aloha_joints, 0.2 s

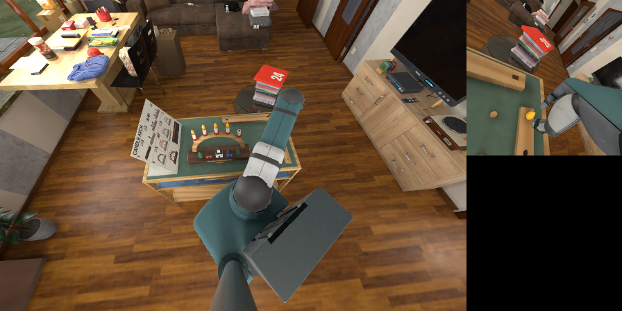R joints 65 73 71 -1 0, 371 -617 850, 0 0 -100, 43 -90 0, 14, tips 15 26 124, 16 67 125, 7 44 74. Torso joints 775. Base. Camera -9 131 1709, 38 -31 -87, -63 -77 0
[1.126, 1.274, 1.232, -0.014, -0.004, 0.15, 0.015, 0.026, 0.124, 0.016, 0.067, 0.125, 0.007, 0.044, 0.074, 0.775, 0.000, 0.000, 0.000]

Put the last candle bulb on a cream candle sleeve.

[1.125, 1.327, 1.157, 0.009, -0.003, 0.15, 0.015, 0.026, 0.124, 0.016, 0.067, 0.125, 0.007, 0.044, 0.074, 0.775, 0.000, 0.000, 0.000]
